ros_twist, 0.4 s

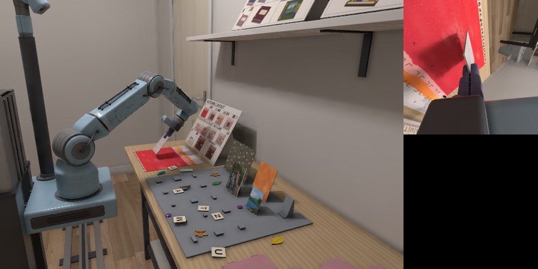R 490 327 112, -66 -1 -75, -75 0 66, 1. Base. Camera 114 -1075 541, 37 89 -28, 93 -38 0

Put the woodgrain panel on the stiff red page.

twist: {linear: {x: 0.000, y: 0.000, z: 0.000}, angular: {x: 0.00, y: 0.00, z: 0.00}}
gripper: {position: 0.000}
cmd_vel: {linear: {x: 0.000, y: 0.044}, angular: {z: 0.000}}
